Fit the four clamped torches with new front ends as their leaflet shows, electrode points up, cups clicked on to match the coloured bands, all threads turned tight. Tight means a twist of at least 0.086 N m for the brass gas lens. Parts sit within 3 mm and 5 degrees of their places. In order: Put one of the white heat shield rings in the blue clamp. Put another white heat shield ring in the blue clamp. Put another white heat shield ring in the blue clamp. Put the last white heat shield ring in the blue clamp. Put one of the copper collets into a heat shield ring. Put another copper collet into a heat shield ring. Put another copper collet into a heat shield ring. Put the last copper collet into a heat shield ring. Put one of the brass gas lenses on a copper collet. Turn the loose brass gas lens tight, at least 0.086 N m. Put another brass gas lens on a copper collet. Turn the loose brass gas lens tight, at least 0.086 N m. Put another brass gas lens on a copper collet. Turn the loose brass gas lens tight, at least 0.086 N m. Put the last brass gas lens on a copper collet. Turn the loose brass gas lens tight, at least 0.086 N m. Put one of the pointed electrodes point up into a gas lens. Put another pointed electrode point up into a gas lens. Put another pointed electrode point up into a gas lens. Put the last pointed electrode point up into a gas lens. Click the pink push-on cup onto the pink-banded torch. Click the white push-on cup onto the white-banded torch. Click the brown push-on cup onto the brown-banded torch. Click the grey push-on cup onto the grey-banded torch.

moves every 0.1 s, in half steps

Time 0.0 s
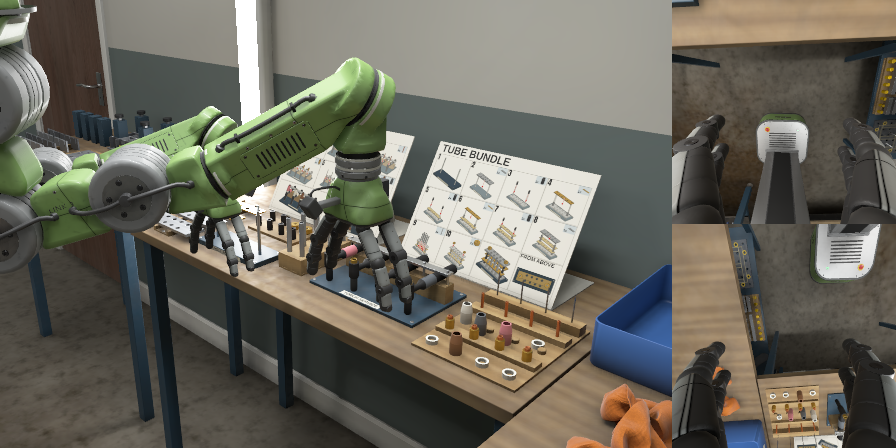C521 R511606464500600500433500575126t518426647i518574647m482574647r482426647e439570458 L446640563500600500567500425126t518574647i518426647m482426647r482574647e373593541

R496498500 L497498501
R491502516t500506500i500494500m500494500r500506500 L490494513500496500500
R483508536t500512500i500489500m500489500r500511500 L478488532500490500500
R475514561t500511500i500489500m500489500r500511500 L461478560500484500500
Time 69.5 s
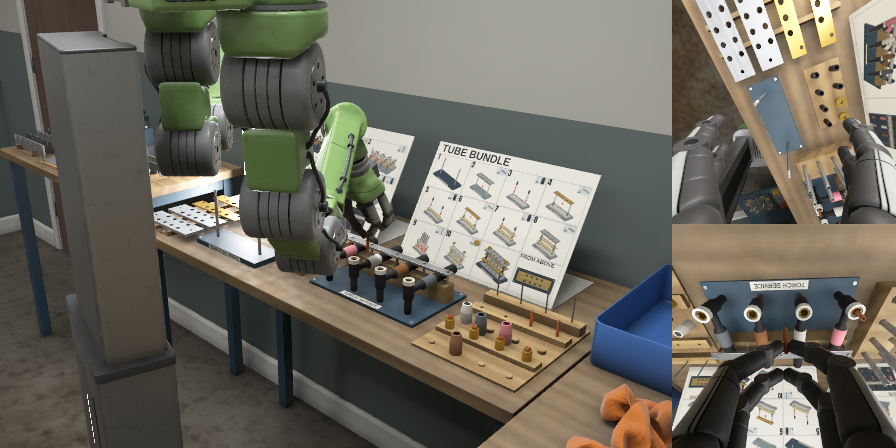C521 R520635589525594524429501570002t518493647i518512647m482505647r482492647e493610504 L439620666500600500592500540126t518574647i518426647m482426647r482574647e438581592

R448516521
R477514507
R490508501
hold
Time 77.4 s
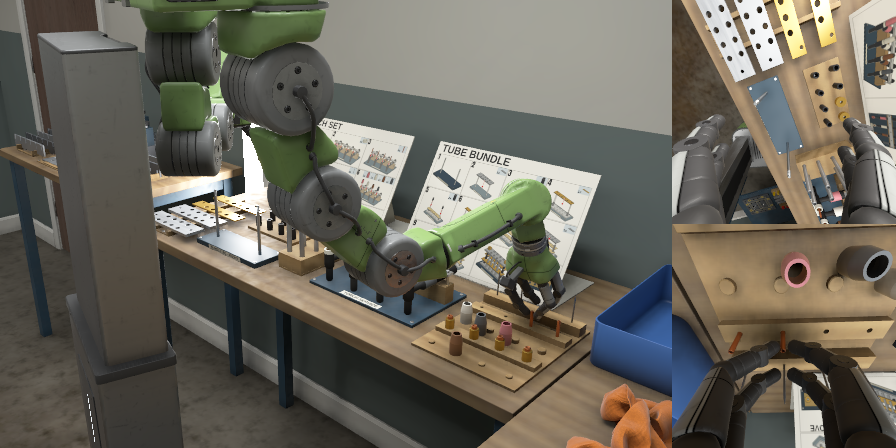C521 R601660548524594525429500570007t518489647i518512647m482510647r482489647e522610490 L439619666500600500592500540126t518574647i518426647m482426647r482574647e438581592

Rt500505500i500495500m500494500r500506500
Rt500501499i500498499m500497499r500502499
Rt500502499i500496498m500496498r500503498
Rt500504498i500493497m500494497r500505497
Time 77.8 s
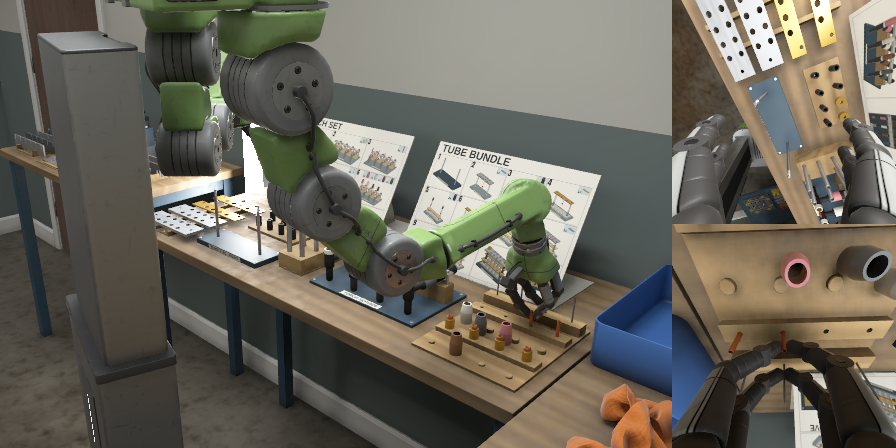C521 R601660548524594525429500570004t518491647i518510647m482506647r482492647e522610490 L439619666500600500592500540126t518574647i518426647m482426647r482574647e438581592

Ri500494498m500495498r500505498
hold
R499496497
R499478497
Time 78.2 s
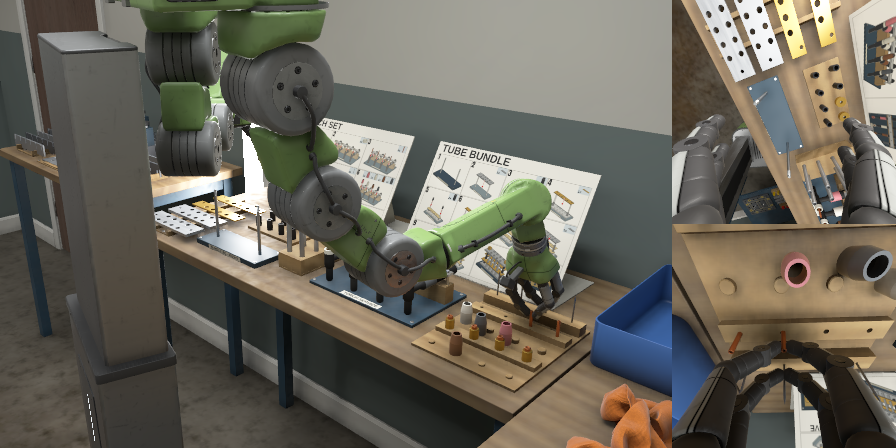C521 R601660548524594525429500570003t518491647i518510647m482506647r482493646e522610490 L439619666500600500592500540126t518574647i518426647m482426647r482574647e438581592

R499460497
R499448497
R498446496
R497440498
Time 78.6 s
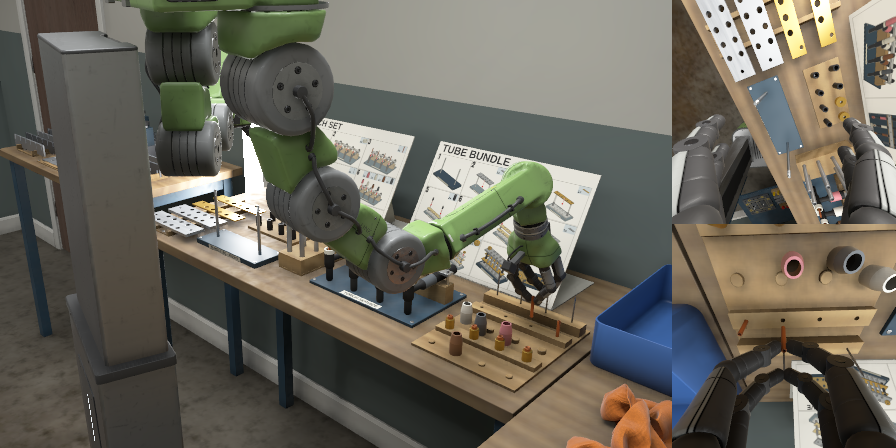C521 R601651548524594525429500570003t518491647i518510647m482506647r482493646e522608491 L439619666500600500592500540126t518574647i518426647m482426647r482574647e438581592

R490438501
R469438509
R444444520
R412462534
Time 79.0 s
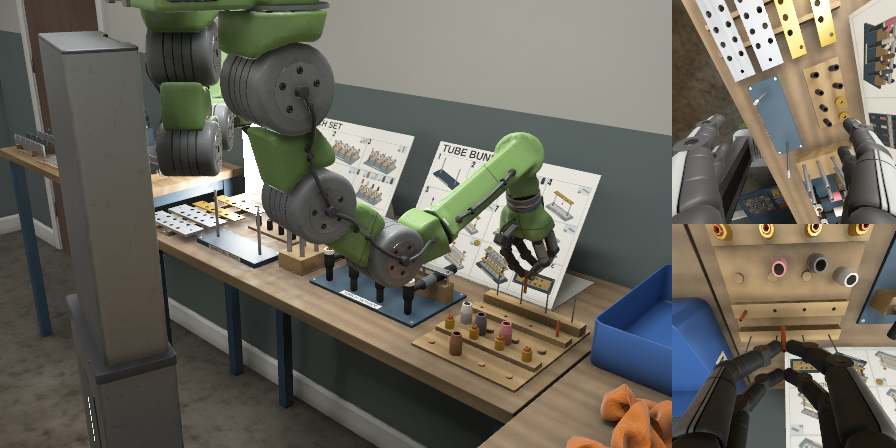C521 R595639550524594525429500570003t518491647i518510647m482506647r482493646e521607492 L439619666500600500592500540126t518574647i518426647m482426647r482574647e438581592

R393480543
R381494548
R378496549
R379498547
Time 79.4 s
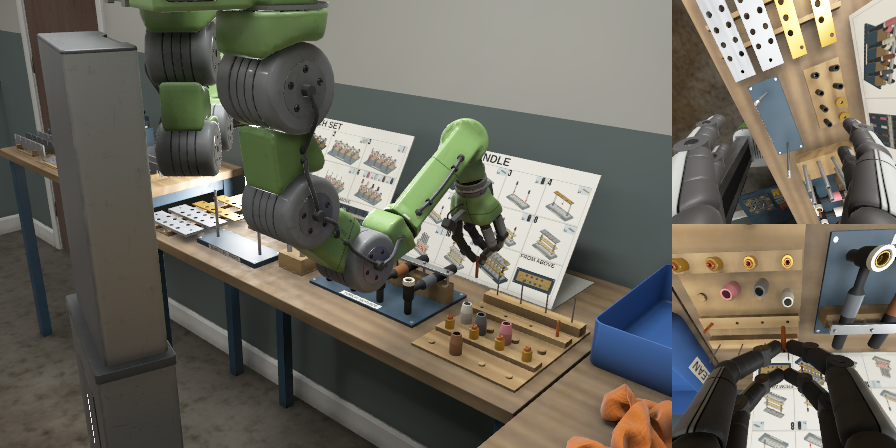C521 R572636560525594524429500570003t518491647i518510647m482506647r482493646e509610493 L439620666500600500592500540126t518574647i518426647m482426647r482574647e438581592

R379496547
R379496547
R379496547
R382496546
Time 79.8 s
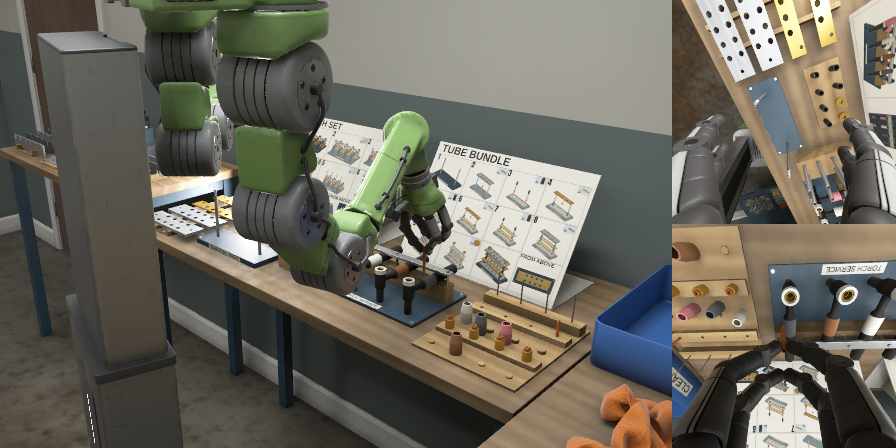C521 R551635569525594524429500570003t518491647i518510647m482506647r482493646e500612494 L439619666500600500592500540126t518574647i518426647m482426647r482574647e438581592

R390498544
R419508531
R450518517
R478516506
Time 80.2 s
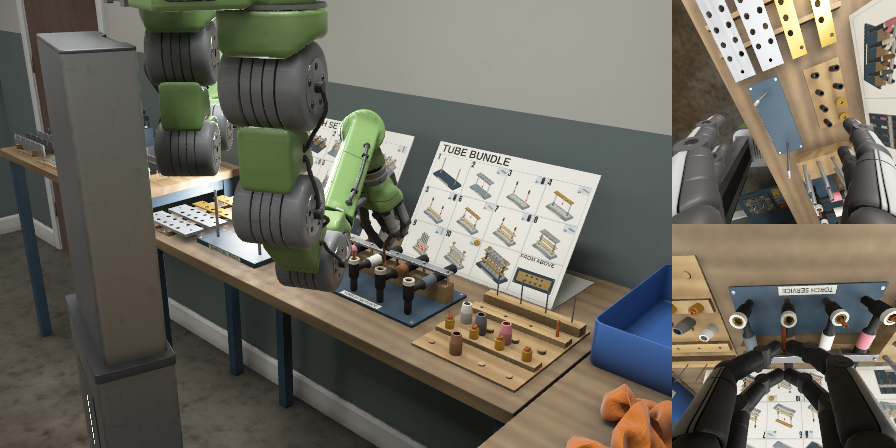C521 R531636577525594524429501571003t518491647i518510647m482506647r482493646e494613496 L439620666500600500592500540126t518574647i518426647m482426647r482574647e438581592

R492506502
hold
R499500497
hold
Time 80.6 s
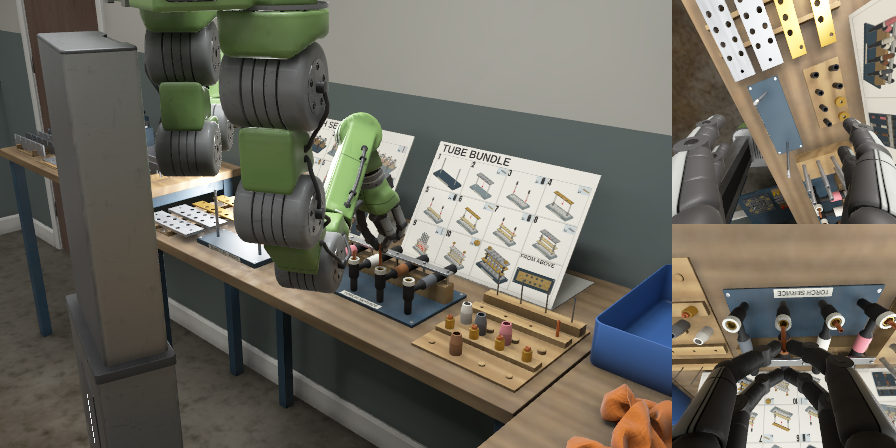C521 R529638578524594525429500570003t518491647i518510647m482506647r482493646e494613496 L439619666500600500592500540126t518574647i518426647m482426647r482574647e438581592

hold
hold
hold
hold
R498504496502498501500
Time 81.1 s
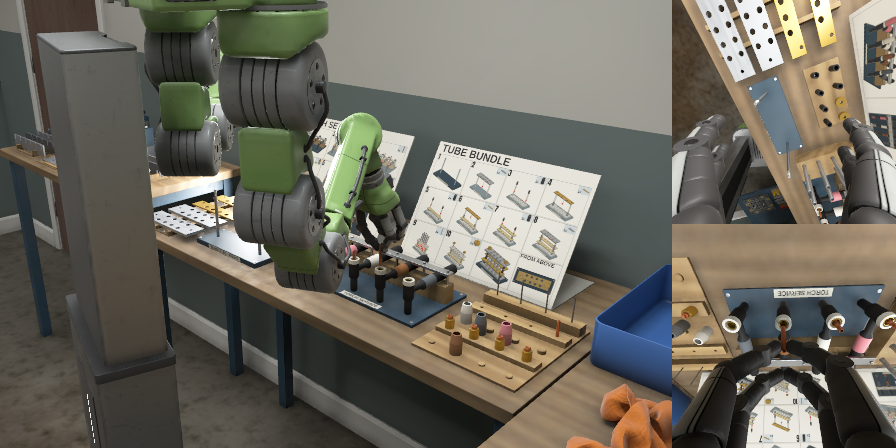C521 R529638578524594525429500570003t518491647i518510647m482506647r482493646e494613496 L439619666500600500592500540126t518574647i518426647m482426647r482574647e438581592

R499510495
R500514496502500501500
R499514497
R499518497
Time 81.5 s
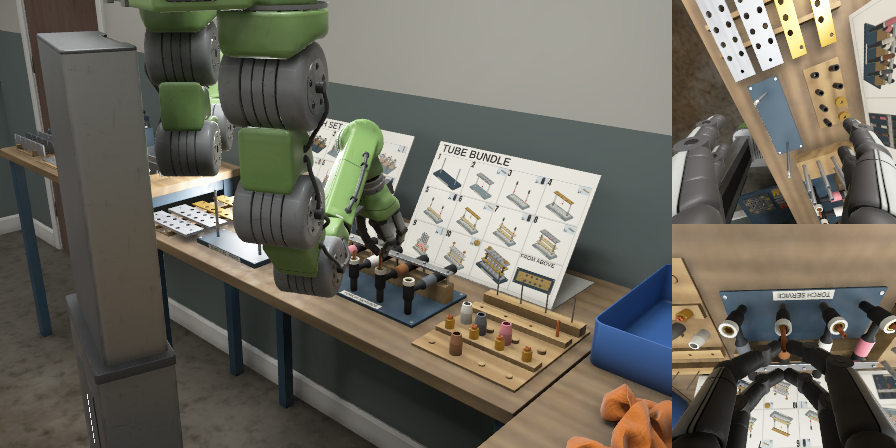C521 R529641578523594525429499570003t518491647i518510647m482506647r482493646e494614494 L439619666500600500592500540126t518574647i518426647m482426647r482574647e438581592

R499522497
R499524497
R499522497
R499516497
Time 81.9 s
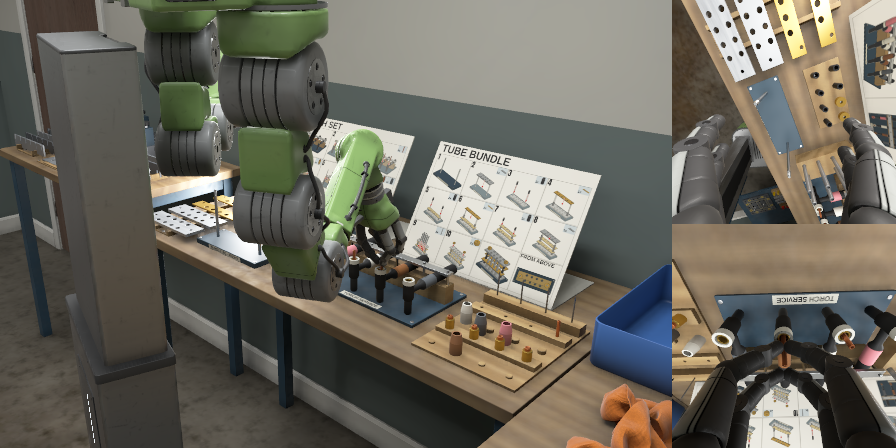C521 R529646578523594525429499570000t518492646i518508646m482506647r482493646e493615493 L439619666500600500592500540126t518574647i518426647m482426647r482574647e438581592

hold
hold
hold
R501492498
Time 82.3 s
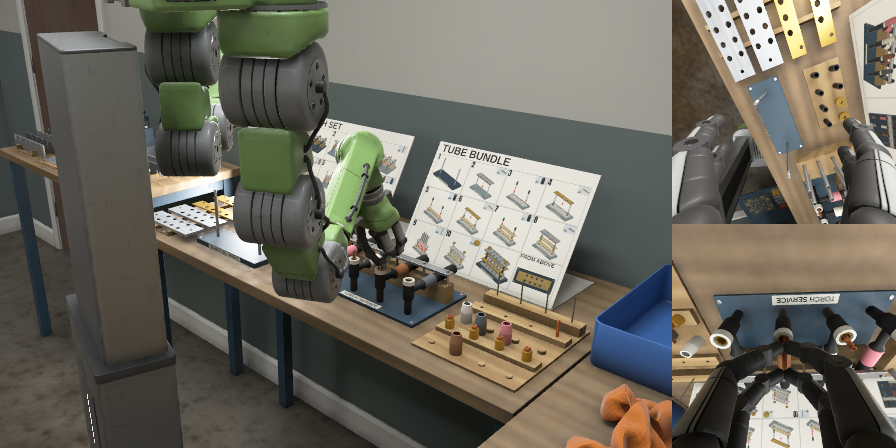C521 R529646578523594525429499570000t518493646i518507646m482506647r482493646e493616493 L439619666500600500592500540126t518574647i518426647m482426647r482574647e438581592

R503488502
R507484504498500499500
R507484504
Rt500499500i500501500m500499499r500501499
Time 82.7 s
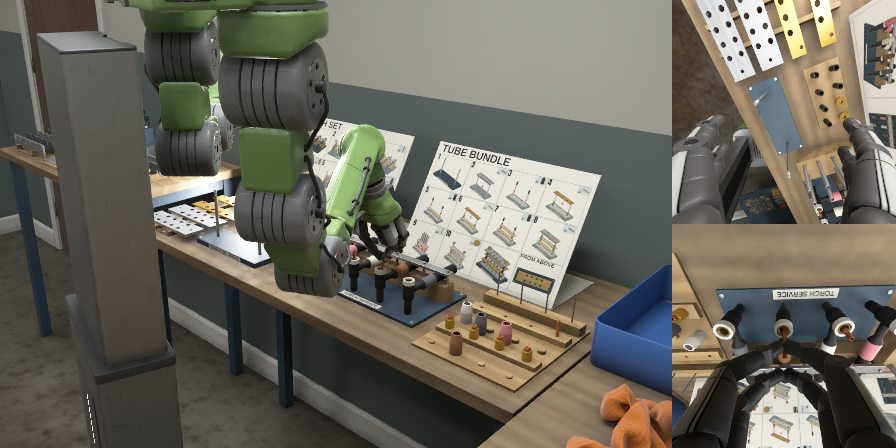C521 R530643579524594525429500570000t518493646i518507646m482506647r482493646e494614495 L439620666500600500592500540126t518574647i518426647m482426647r482574647e438581592

Rt500494501i500506501m500506500r500495500
Rt500491501i500509501m500510500r500491500
Rm500510500
Ri500505500
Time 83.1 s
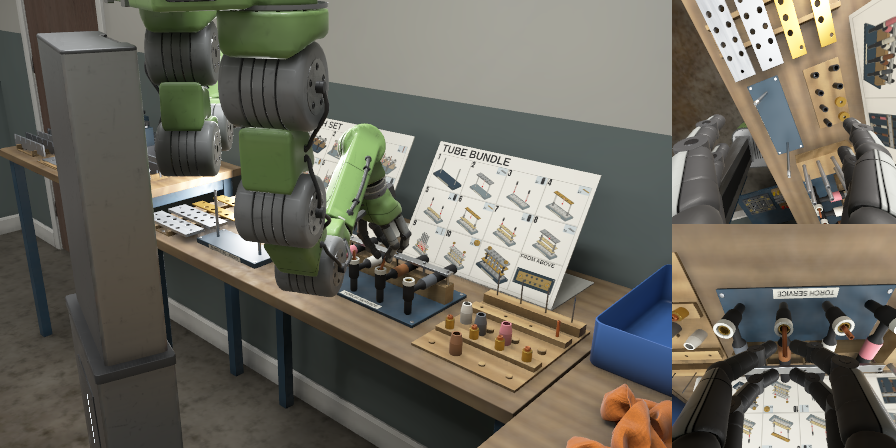C521 R530643579524594525429500570013t518485647i518514647m482514647r482486646e494614495 L439619666500600500592500540126t518574647i518426647m482426647r482574647e438581592

Rm500503500
hold
hold
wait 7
R503496502492500505500
